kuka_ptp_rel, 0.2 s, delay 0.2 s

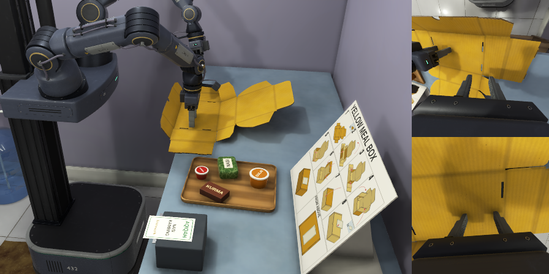R joints 2 70 28 88 -66 52 -119, 491 -31 815, 1 0 -100, 4 -100 0, 60. L joints 12 37 8 107 -15 23 5, 501 178 925, 24 -30 -92, 4 95 -30, 38. Torso joints 576. Base. Camera 685 -1390 1593, -9 84 -53, 99 11 2

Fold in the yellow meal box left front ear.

R: GRIP(60.2)
L: PTP_REL {A1 -7.14, A2 -1.64, A3 -11.24, A4 9.50, A5 -2.93, A6 -11.13, A7 2.38}
L: GRIP(0.0)
